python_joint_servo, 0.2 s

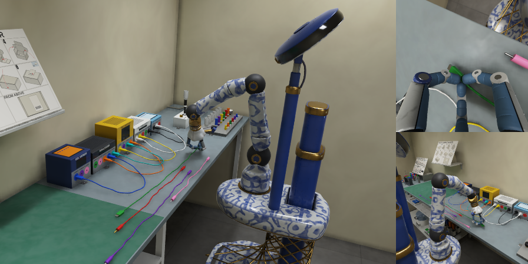R joints 1 4 5 124 -31 59 -65, 391 -90 826, -3 -43 -90, 7 90 -43, 5, tips 0 -12 132, 9 4 132, -9 4 132. Torso joints 331. Base. Camera -186 1694 1573, 30 -90 -33, -94 -34 8
arm.servo_j([0.026, 0.076, 0.085, 2.165, -0.536, 1.028, -1.127])
arm.gripper.move(0.005)
arm.move_thumb(0.000, -0.012, 0.132)
arm.move_index(0.009, 0.004, 0.132)
arm.move_middle(-0.009, 0.004, 0.132)
torso.move(0.331)
base.move(0.000, 0.000, 0.000)

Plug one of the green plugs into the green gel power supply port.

arm.servo_j([0.026, 0.063, 0.086, 2.149, -0.525, 1.055, -1.146])
arm.gripper.move(0.000)
arm.move_thumb(0.000, -0.011, 0.132)
arm.move_index(0.006, 0.003, 0.131)
arm.move_middle(-0.007, 0.004, 0.130)
